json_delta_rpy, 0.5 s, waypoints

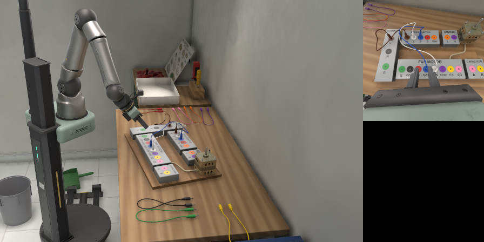R 136 -440 1025, 53 -30 -80, -43 -90 6, 23. Base. Camera -995 -1537 1805, 71 55 -43, 63 -77 5

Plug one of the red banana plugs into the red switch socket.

{"arm": {"position": {"x": 87.4, "y": 39.9, "z": 22.9}, "rotation": {"roll": -5.7, "pitch": 17.4, "yaw": 26.1}}, "base": {"forward": 0.0, "left": 0.1, "turn_left": 0.0}}
